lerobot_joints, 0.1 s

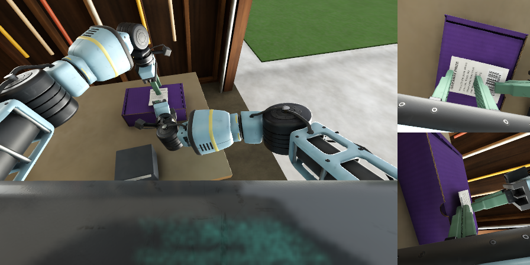R joints 83 -3 -106 77 -12 -61 17, 565 163 950, 89 38 -24, 25 3 97, 0. L joints 94 17 -76 47 82 -85 -55, 641 170 966, 3 -15 -99, -99 -13 -1, 40. Torso joints 489. Base. Head 0 56. Camera 122 0 1400, 56 0 -83, 0 -100 0
{"right_j1.pos": 83.3, "right_j2.pos": -3.5, "right_j3.pos": -105.9, "right_j4.pos": 77.3, "right_j5.pos": -12.1, "right_j6.pos": -61.1, "right_j7.pos": 16.8, "right_grip.pos": 0, "left_j1.pos": 93.7, "left_j2.pos": 17.0, "left_j3.pos": -76.5, "left_j4.pos": 46.6, "left_j5.pos": 82.3, "left_j6.pos": -84.7, "left_j7.pos": -54.6, "left_grip.pos": 37, "t1.pos": 488.8, "forward.pos": 0.0, "left.pos": 0.0, "turn_left.pos": 0.0, "pan.pos": -0.1, "tilt.pos": 56.0}

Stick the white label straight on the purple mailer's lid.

{"right_j1.pos": 83.3, "right_j2.pos": -3.4, "right_j3.pos": -105.9, "right_j4.pos": 77.4, "right_j5.pos": -12.1, "right_j6.pos": -61.0, "right_j7.pos": 16.8, "right_grip.pos": 0, "left_j1.pos": 92.2, "left_j2.pos": 16.3, "left_j3.pos": -76.5, "left_j4.pos": 45.1, "left_j5.pos": 81.6, "left_j6.pos": -83.0, "left_j7.pos": -55.5, "left_grip.pos": 37, "t1.pos": 488.8, "forward.pos": -0.1, "left.pos": 0.0, "turn_left.pos": 0.0, "pan.pos": 0.0, "tilt.pos": 56.0}
